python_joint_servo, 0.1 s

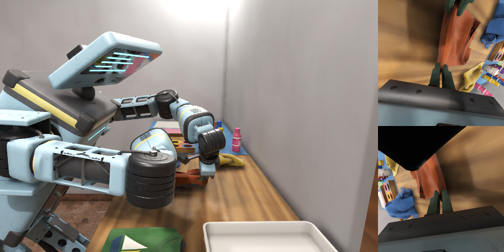R joints 121 23 -94 125 -124 61 -64, 428 59 57, 31 52 -80, 0 -84 -55, 7. L joints 135 -3 -114 68 100 -104 -113, 546 66 57, -6 55 -83, -1 84 55, 7. Torso joints 306. Base. Camera 451 -828 455, 4 97 -22, 100 -4 2
right.servo_j([2.104, 0.403, -1.646, 2.180, -2.156, 1.067, -1.125])
right.gripper.move(0.007)
left.servo_j([2.356, -0.048, -1.988, 1.187, 1.745, -1.818, -1.967])
left.gripper.move(0.007)
torso.move(0.306)
base.move(0.000, 0.000, 0.000)

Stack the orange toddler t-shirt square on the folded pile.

right.servo_j([2.163, 0.367, -1.620, 2.164, -2.067, 1.125, -1.141])
right.gripper.move(0.005)
left.servo_j([2.387, -0.005, -1.949, 1.226, 1.759, -1.818, -1.969])
left.gripper.move(0.000)
